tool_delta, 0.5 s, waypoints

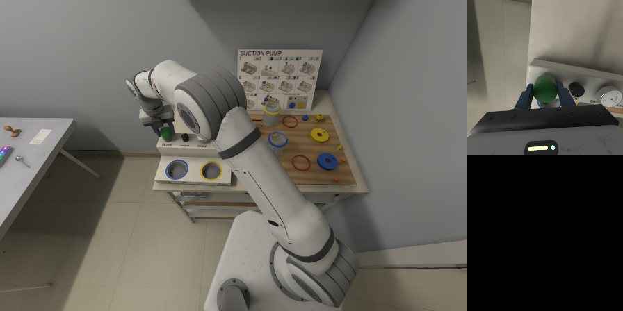R -280 566 475, 1 100 -1, 97 0 23, 47. Base. Head 20 57. Camera 717, 0 84 54, 100 0 0

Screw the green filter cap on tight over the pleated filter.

R499500503500500500490 B500500500
